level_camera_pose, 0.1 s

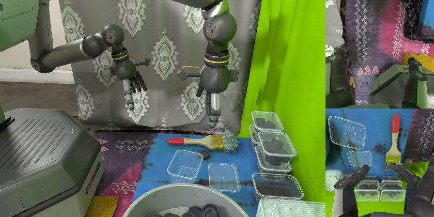R 131 367 634, 0 100 1, 1 -1 100, 46, tips 0 -33 145, 23 103 129, 0 31 147, -23 103 129. L -103 439 899, 27 96 -3, -10 0 -99, 126, tips 0 76 145, 23 -74 147, 0 -74 147, -23 -74 147. Camera 509, 0 48 88, 100 0 0
R533592409500600501501499600046t500500500i500500500m500500500r500500500 L474610475527596497490500401126t500500500i500500500m500500500r500500500

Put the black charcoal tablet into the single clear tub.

R533597409500600501501499600046 L474615475
